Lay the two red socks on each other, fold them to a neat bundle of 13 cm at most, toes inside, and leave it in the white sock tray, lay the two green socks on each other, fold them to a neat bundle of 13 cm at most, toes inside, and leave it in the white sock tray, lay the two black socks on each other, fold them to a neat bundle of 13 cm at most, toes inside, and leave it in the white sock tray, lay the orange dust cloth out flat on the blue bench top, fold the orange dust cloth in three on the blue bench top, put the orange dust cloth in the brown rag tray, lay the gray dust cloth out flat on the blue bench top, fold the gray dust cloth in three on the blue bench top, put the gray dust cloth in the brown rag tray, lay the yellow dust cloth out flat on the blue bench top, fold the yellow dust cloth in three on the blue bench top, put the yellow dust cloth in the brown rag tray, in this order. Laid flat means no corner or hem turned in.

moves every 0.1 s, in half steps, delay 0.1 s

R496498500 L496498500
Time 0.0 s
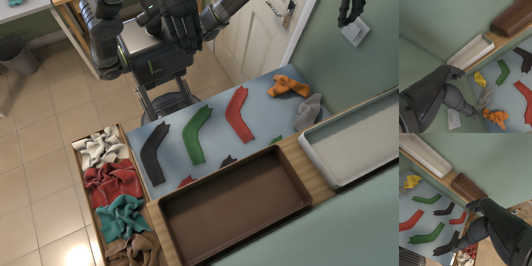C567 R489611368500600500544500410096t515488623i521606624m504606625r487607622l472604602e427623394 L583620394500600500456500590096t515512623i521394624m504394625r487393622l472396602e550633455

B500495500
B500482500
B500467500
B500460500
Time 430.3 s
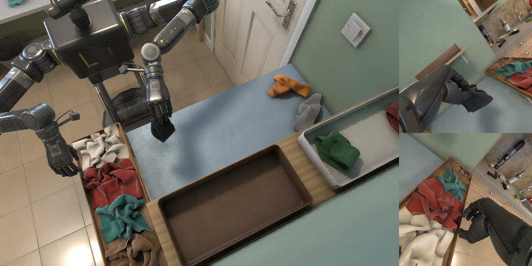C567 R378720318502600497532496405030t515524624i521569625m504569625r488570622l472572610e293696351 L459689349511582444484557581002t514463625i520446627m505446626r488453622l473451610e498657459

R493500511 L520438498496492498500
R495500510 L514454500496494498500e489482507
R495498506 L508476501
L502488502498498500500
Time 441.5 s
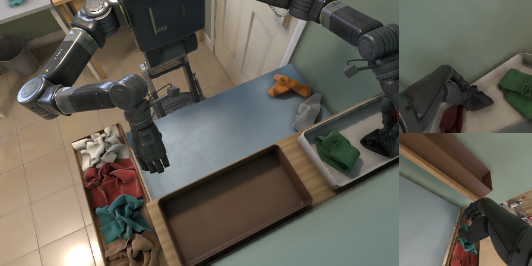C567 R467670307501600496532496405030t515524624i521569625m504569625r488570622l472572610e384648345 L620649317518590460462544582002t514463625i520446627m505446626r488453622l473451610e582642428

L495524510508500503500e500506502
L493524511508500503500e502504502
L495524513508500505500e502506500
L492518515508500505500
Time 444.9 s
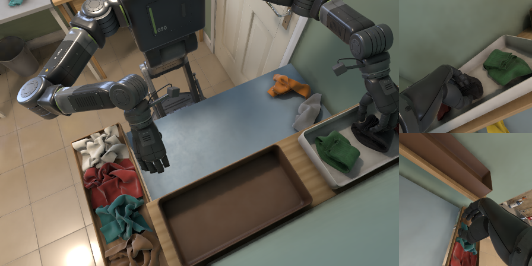C567 R467670307501600496532496405030t515524624i521569625m504569625r488570622l472572610e384647345 L615659327511596475460528587027t515474624i521432625m504432625r488432621l472430609e586644434

L495468506
L495464508
L493462511
L486458519498498498500
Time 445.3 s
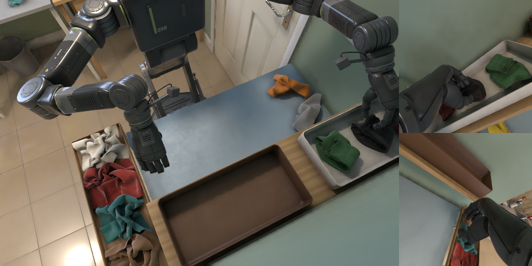C567 R467670307501600496532496405030t515524624i521569625m504569625r488570622l472572610e384647345 L614653328511596475460528587027t515474624i521432625m504432625r488432621l472430609e586641434

L479454526498496498500
L475452531496496498500
L474456533
L477464530498498500500
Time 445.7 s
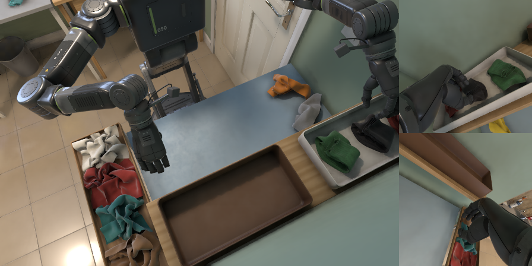C567 R467670307501600496532496405030t515524624i521569625m504569625r488570622l472572610e384647345 L611645332513596474459530586027t515474624i521432625m504432625r488432621l472430609e587639437

L482472522498498500500
L489484511
hold
hold
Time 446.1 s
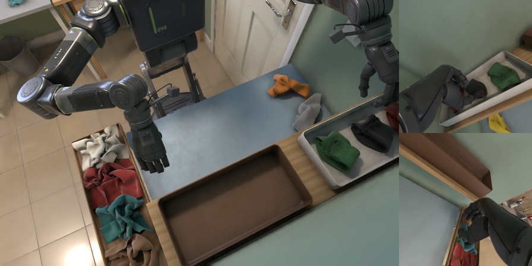C567 R467670307501600496532496405030t515524624i521569625m504569625r488570622l472572610e384647345 L607640336514595472458531585027t515474624i521432625m504432625r488432621l472430609e588638440

hold
hold
L505500492502500500500
L513506477506502503500
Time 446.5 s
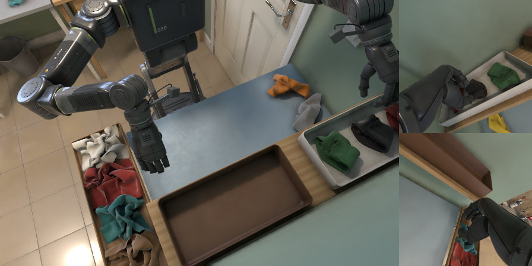C567 R467670307501600496532496406030t515524624i521569625m504569625r488570622l472572610e384648345 L607640336514595473458531585027t515474624i521432625m504432625r488432621l472430609e588638440

L520512464510504505500e475482453
L523518456512504505500
L520520460512504505500
L518524468512502505500
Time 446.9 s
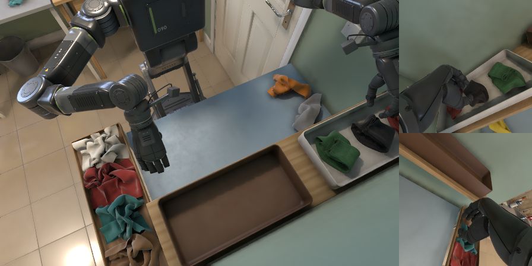C567 R467670307501600496532496405030t515524624i521569625m504569625r488570622l472572610e384647345 L612644327509598480459522589027t515474624i521432625m504432625r488432621l472430609e582634429

L515526475512500505500
L512530479512500503500
L507532487510500503500
L505530492506500503500
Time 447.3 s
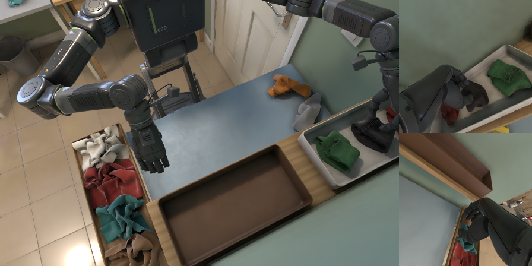C567 R467670307501600496532496405030t515524624i521569625m504569625r488570622l472572610e384647345 L614649323506599487459514590027t515474624i521432625m504432625r488432621l472430609e576632421

L502528498504500502500
L500526502
L500524504
L500522504
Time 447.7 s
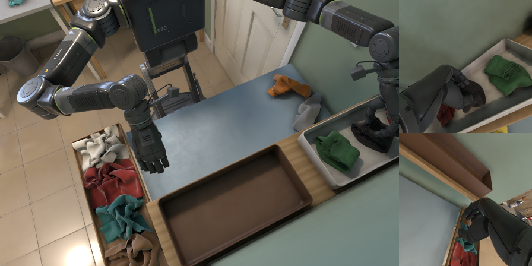C567 R467670307501600496532496405030t515524624i521569625m504569625r488570622l472572610e384647345 L615655322504599490459511590027t515474624i521432625m504432625r488432621l472430609e574633418

L498520504502500500500
L498516504
L498510504
L500508502
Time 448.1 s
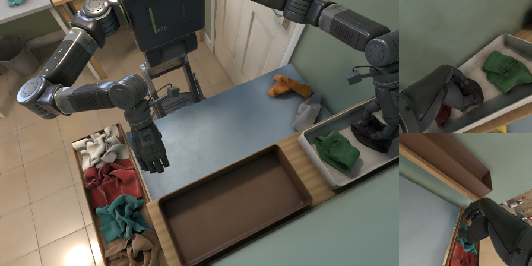C567 R467670307501600496532496405030t515524624i521569625m504569625r488570622l472572610e384647345 L615659323504599491459510591027t515474624i521432625m504432625r488432621l472430609e575637419

hold
hold
L498498504
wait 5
L498498504
hold
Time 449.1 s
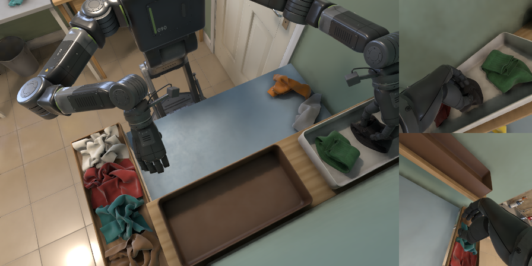C567 R467670307501600496532496405030t515524624i521569625m504569625r488570622l472572610e384647345 L615660322504599491459510591027t515474624i521432625m504432625r488432621l472430609e575637419

hold
hold
L500490504
L498480504498500500500
L498470504
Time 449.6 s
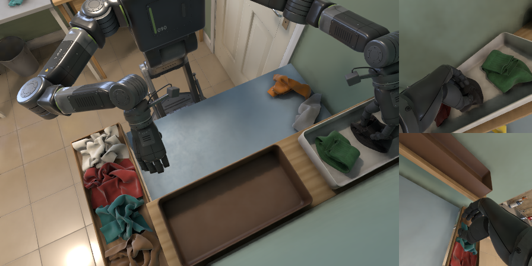C567 R467670307501600496532496405030t515524624i521569625m504569625r488570622l472572610e384647345 L615659323504599490459511591027t515474624i521432625m504432625r488432621l472430609e575636419

L497464506496500498500
L497460506
L497460508496498498500
L491462511496498498500
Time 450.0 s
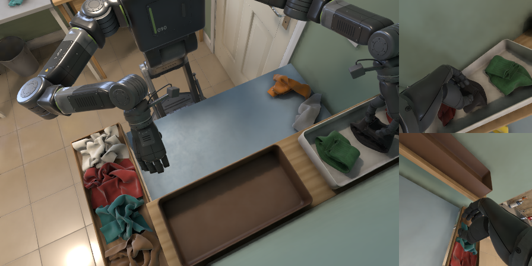C567 R467670307501600496532496405030t515524624i521569625m504569625r488570622l472572610e384647345 L615652323506599488459513590027t515474624i521432625m504432625r488432621l472430609e575633419

L482460518494498497500
L462458532492498497500e537500550
L443458548492496497500
L429466559492496497500
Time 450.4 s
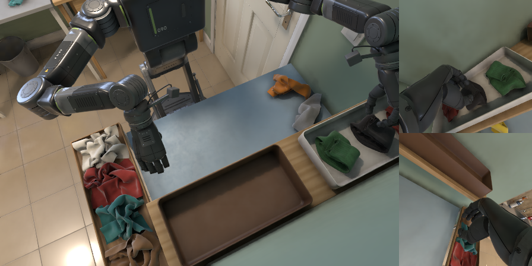C567 R467670307501600497532496405030t515524624i521569625m504569625r488570622l472572610e384648345 L608644328508598484457518589027t515474624i521432625m504432625r488432621l472430609e582633428

L423476560
L420492556498498500500
L418504552
L416514551
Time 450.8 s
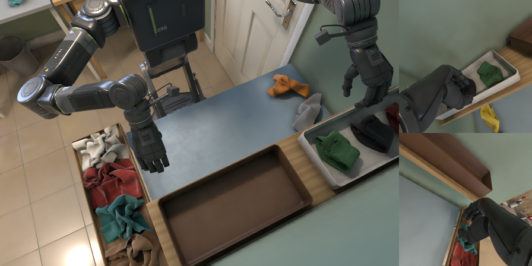C567 R467670307501600496532496405030t515524624i521569625m504569625r488570622l472572610e384648345 L593642339510598481456521587027t515474624i521432625m504432625r488432621l472430609e588636439

L414522551
L414530551e513512530
L418534548e510508523
L429540543
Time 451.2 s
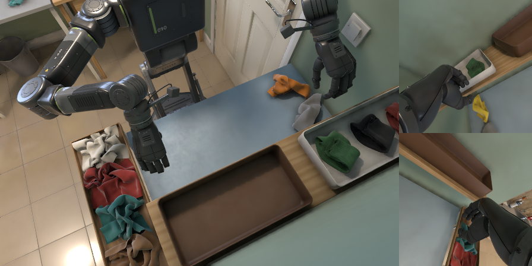C567 R467670307502600496532496406030t515524624i521569625m504569625r488570622l472572610e384647345 L577647349510598481456522587027t515474624i521432625m504432625r488432621l472430609e590638445

L438548536500500502500
L446562532500496500500
L450570531498494500500
L459578528498492500500
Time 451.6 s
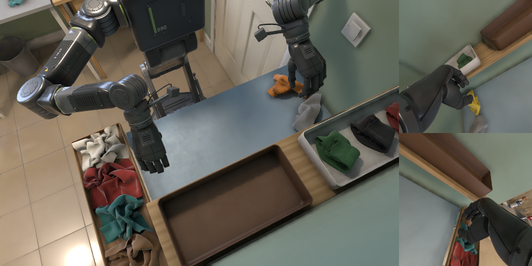C567 R467670307501600496532496405030t515524624i521569625m504569625r488570622l472572610e384647345 L565659355511597480454522586027t515474624i521432625m504432625r488432621l472430609e592643448

L467576523498490500500
L476562518498492498500
L483546512498494498500e502516502
L491524507
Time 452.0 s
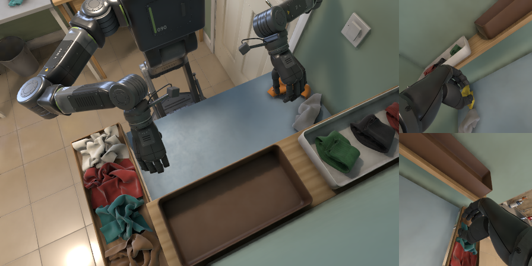C567 R467670307501600496532496405030t515524624i521569625m504569625r488570622l472572610e384647345 L561671358513597479450524583027t515474624i521432625m504432625r488432621l472430609e592648448

L496508504
hold
hold
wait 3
R500504502 L500504502e500514500
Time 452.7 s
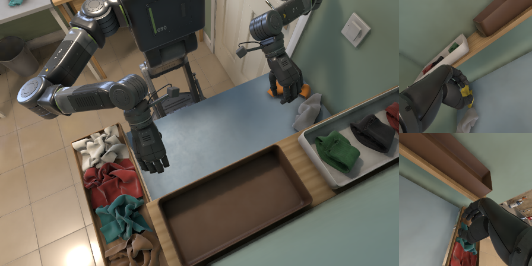C567 R467670307501600496532496405030t515524624i521569625m504569625r488570622l472572610e384648345 L560673359513597479449524583027t515474624i521432625m504432625r488432621l472430609e592649448

R500514502e502516500 L500514502e498538496
R500526502e500530498 L500528502e497558494
R498540502e500542498 L500540502e497570492
R498546502e500548498 L500546502e497576492
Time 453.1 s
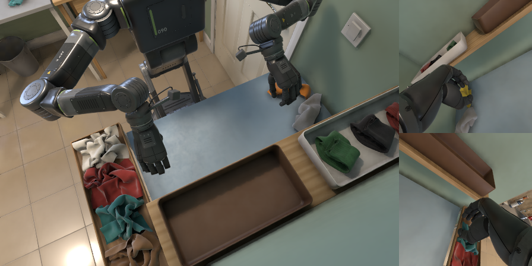C567 R467674307501600496532496406030t515524624i521569625m504569625r488570622l472572610e384650345 L560678359513597480449524583027t515474624i521432625m504432625r488432621l472430609e591655448

R500552502e500552498 L498552502e497578492
R500548502e500550496 L498548502e497570492
R500550502e500550496 L500550500e499568492
R498546502e501550494 L500546500e499566492
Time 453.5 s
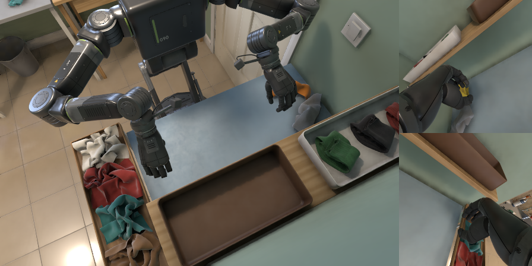C567 R467684307501600496533496406030t515524624i521569625m504569625r488570622l472572610e384660344 L560688359513597479449524583027t515474624i521432625m504432625r488432621l472430609e591670446

R500546502e503550494 L500548502e499566492
R500540500500500500500e503548494 L500542502500500500500e499560490
R500544500e503548492 L500542502e499562490
R500546502e501550492 L500546502e501564490
